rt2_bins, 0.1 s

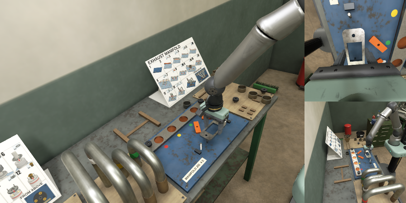R 469 131 49, 0 0 -100, 100 1 0, 58. Base. Camera 133 662 675, 67 -47 -58, -66 -74 -16

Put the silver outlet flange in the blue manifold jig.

0 128 128 124 128 128 128 146 128 128 128
